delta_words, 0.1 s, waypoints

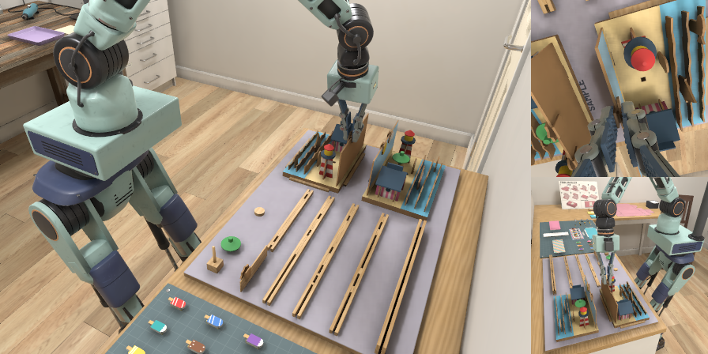R 212 518 872, 15 96 23, -88 3 47, 9. Base. Camera 662, 0 60 80, 100 -1 0

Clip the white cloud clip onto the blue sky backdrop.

R down 2 near 1 tipnear 1 close 9 B500501500
